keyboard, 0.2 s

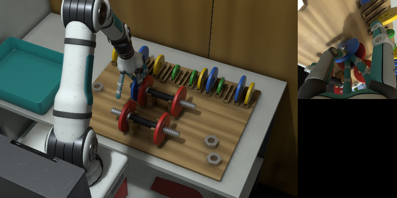R -88 1223 1263, 19 97 12, 88 -12 -45, 8, tips 0 -12 146, 89 -29 145, 7 10 146, -7 10 146, -100 -33 140. Base. Camera 1354, -2 73 69, 100 3 0

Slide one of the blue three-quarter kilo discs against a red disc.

> f1 s1 thumb 0 -8 4 middle 3 6 3 ring -3 7 3
